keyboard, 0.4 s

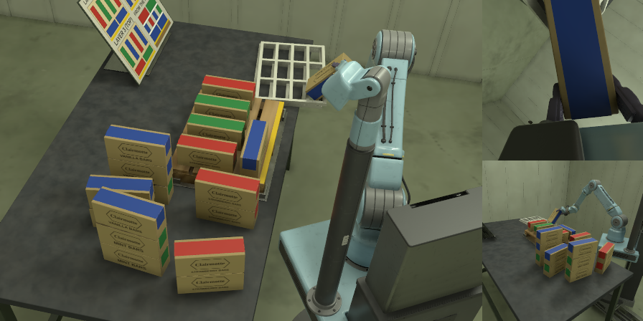R 401 1221 1635, -21 48 85, -75 -63 18, 57. Base. Camera 2072, 2 71 70, 100 -3 0

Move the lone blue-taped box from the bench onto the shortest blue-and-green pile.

> d1 r30 x9
